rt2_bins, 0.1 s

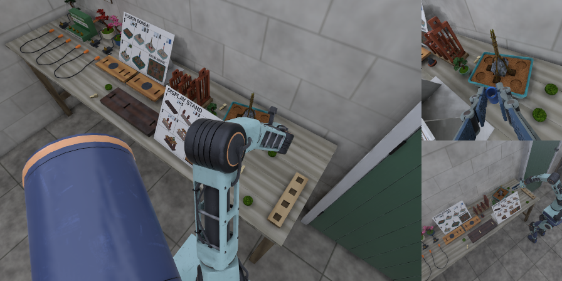R 587 225 231, 52 53 -67, 71 -71 -1, 20. Base. Camera -15 -9 1026, 45 35 -82, 60 -80 -1

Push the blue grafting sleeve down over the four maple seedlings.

0 141 137 137 127 129 120 255 128 128 128
